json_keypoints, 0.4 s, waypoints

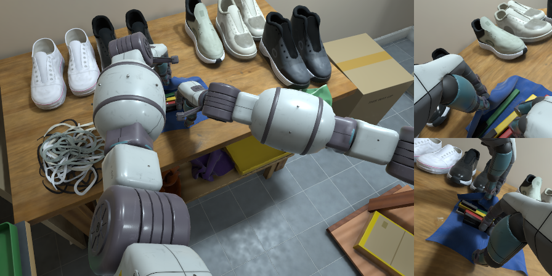R 853 28 787, 18 15 -97, 98 -12 16, 44, tips 22 24 154, 30 88 155, 6 88 155. L 975 40 837, 0 -15 -99, -91 41 -6, 0, tips 21 -52 155, 30 -68 155, 6 -62 155. Base. Camera 310 220 1495, 50 -25 -83, -43 -90 1
{"right": {"points": [831.1, 9.1, 903.5, 821.5, 31.5, 781.7, 884.4, 23.6, 792.3], "thumb": [21.5, 23.6, 154.0], "index": [29.9, 88.1, 154.5], "middle": [5.8, 88.4, 154.8]}, "left": {"points": [975.1, 58.8, 955.8, 966.0, 44.4, 836.6, 984.2, 36.2, 837.8], "thumb": [21.4, -52.0, 154.5], "index": [29.9, -67.5, 155.3], "middle": [5.6, -61.7, 154.8]}, "base": [0.0, 0.0, 0.000]}

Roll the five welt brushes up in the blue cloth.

{"right": {"points": [831.4, 8.5, 897.6, 822.0, 30.1, 775.9, 882.9, 22.5, 785.7], "thumb": [19.0, 25.9, 153.1], "index": [29.9, 89.1, 154.5], "middle": [5.8, 88.8, 154.3]}, "left": {"points": [976.0, 58.8, 955.2, 966.8, 44.4, 836.0, 985.0, 36.2, 837.3], "thumb": [23.4, -71.1, 147.9], "index": [29.2, -55.1, 150.5], "middle": [6.7, -56.0, 151.7]}}
